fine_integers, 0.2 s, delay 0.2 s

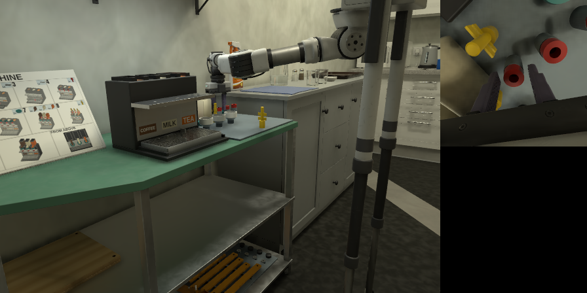R 822 -11 860, -1 0 -100, -39 -92 1, 42. Base. Camera -147 1172 1103, 61 -74 -27, -78 -63 -3
82212,-1062,85985,30752,-6202,-126,4245,0,0,0

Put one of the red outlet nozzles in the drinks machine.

82213,-1063,85994,30753,-6201,-128,0,-4,7,0
